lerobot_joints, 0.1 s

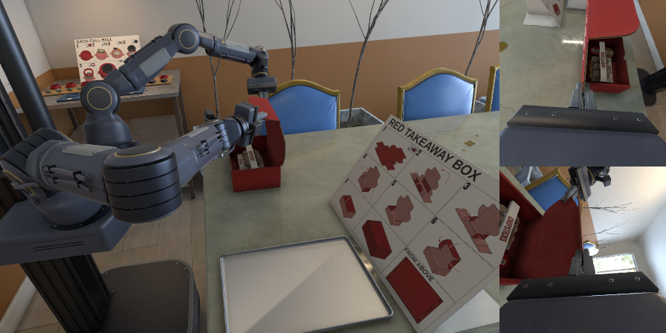R joints 37 67 63 114 -11 -22 -151, 555 33 240, 64 75 -13, 21 -1 98, 2. L joints 15 58 -17 45 -143 -93 60, 608 281 173, -2 -72 -69, -100 2 1, 2. Torso joints 495. Base. Camera 421 -770 571, 9 85 -52, 99 -14 -5
{"right_j1.pos": 36.6, "right_j2.pos": 66.8, "right_j3.pos": 62.6, "right_j4.pos": 113.8, "right_j5.pos": -10.6, "right_j6.pos": -22.0, "right_j7.pos": -150.8, "right_grip.pos": 2, "left_j1.pos": 14.7, "left_j2.pos": 57.7, "left_j3.pos": -17.3, "left_j4.pos": 44.6, "left_j5.pos": -142.5, "left_j6.pos": -92.6, "left_j7.pos": 60.4, "left_grip.pos": 2, "t1.pos": 495.3, "forward.pos": 0.0, "left.pos": 0.0, "turn_left.pos": 0.0}

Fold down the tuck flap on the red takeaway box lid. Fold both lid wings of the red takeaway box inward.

{"right_j1.pos": 39.2, "right_j2.pos": 74.6, "right_j3.pos": 61.8, "right_j4.pos": 113.7, "right_j5.pos": -31.3, "right_j6.pos": -26.7, "right_j7.pos": -149.3, "right_grip.pos": 0, "left_j1.pos": 14.7, "left_j2.pos": 57.8, "left_j3.pos": -17.3, "left_j4.pos": 44.2, "left_j5.pos": -142.6, "left_j6.pos": -93.2, "left_j7.pos": 60.8, "left_grip.pos": 0, "t1.pos": 494.2, "forward.pos": 0.0, "left.pos": 0.0, "turn_left.pos": 0.0}
